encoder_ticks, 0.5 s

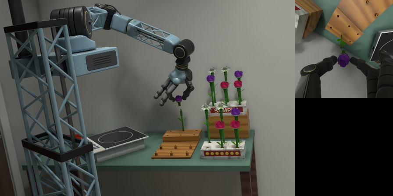R joints -45 85 -64 116 -69 -84 -52, 647 53 229, 12 38 -91, -92 39 4, 37, tips 0 -32 176, 30 106 171, 0 28 178, -30 114 166. Torso joints 846. Camera -715 -1321 666, 63 75 -21, 74 -66 -13
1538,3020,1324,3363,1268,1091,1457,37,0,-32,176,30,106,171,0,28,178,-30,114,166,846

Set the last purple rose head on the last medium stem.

1542,3029,1331,3343,1280,1102,1466,25,0,-29,175,30,106,171,0,24,176,-30,114,166,846
